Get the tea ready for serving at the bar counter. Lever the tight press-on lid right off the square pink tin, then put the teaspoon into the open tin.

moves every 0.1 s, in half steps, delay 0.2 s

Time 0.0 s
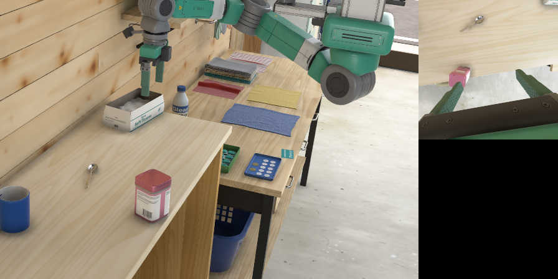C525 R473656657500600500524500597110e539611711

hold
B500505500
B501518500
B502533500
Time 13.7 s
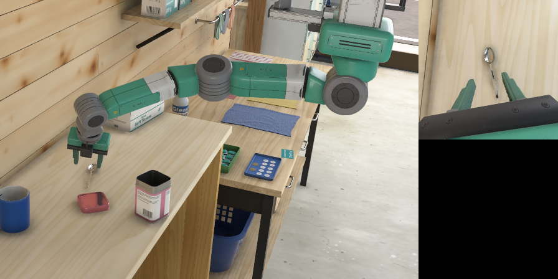C525 R430718652490590543599511500055e515645655

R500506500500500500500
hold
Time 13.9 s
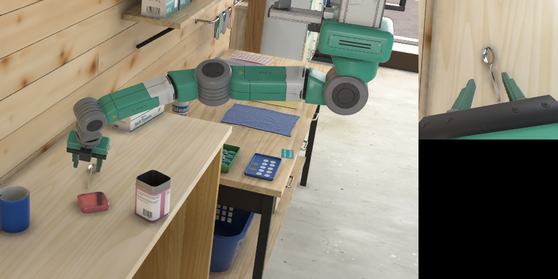C525 R429721653490590543599512497055e515647654

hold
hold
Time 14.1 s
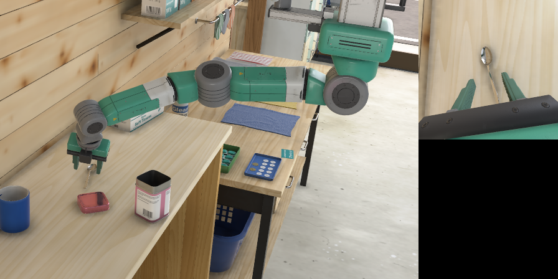C525 R430722653490590543599512497055e515647654

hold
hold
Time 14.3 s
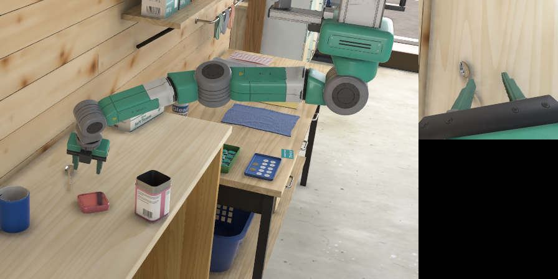C525 R430722653491590543599512497055e515648654

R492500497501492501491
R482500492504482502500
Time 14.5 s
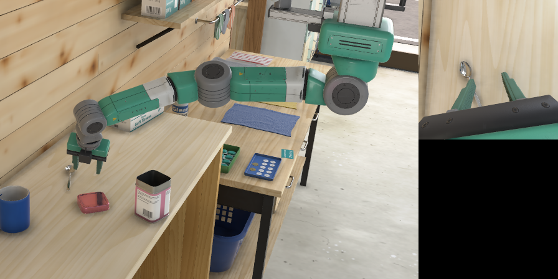C525 R430722653490590543599512497055e515648654

R467500484507466502500
R457502480508454503500
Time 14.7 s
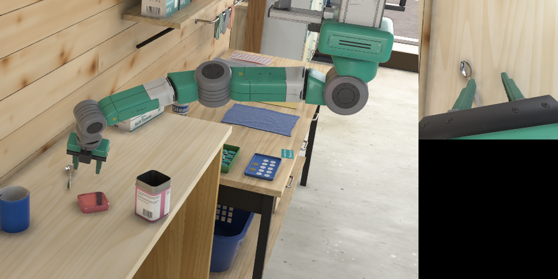C525 R429722653489590543599512499046e515647654

R456504478508454503500
R463508480507460502485
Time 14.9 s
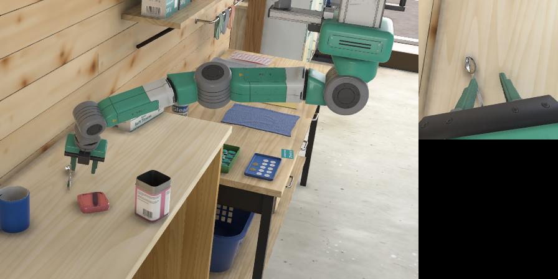C525 R426722651484589543599513510046e515648652

R475516485506474503500
R487524495503486503500
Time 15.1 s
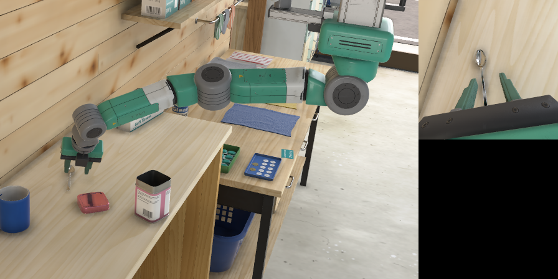C525 R421722649476587543595513528046e515649650

R496522498
R499516499500498500469
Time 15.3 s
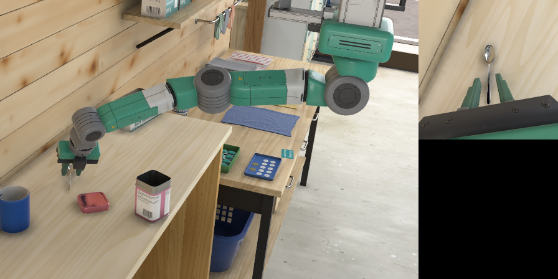C525 R418724647471586542592513538031e515650648

R499510499
R500506500
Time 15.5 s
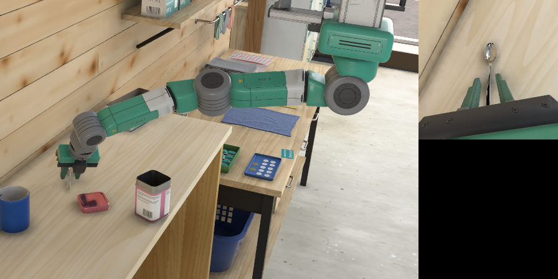C525 R418726647469586541591513540031e515652648

hold
hold
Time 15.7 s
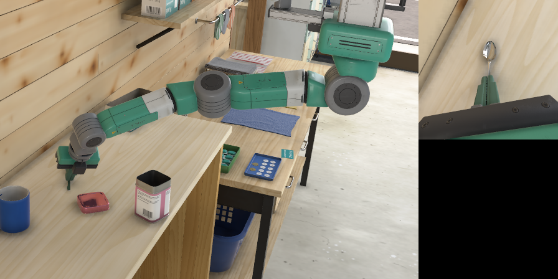C525 R417727647469586541590513541000e515653647

R501494501501500499540
R504482504503498497540
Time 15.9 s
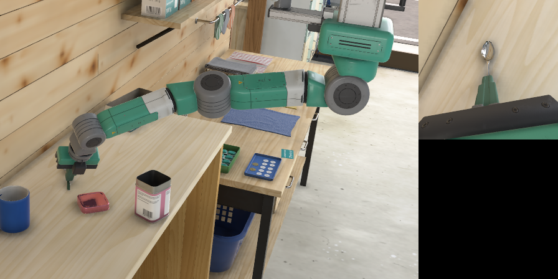C525 R417727647469586541590513541000e515653647

R509482510510490491540
R516492518518482484540
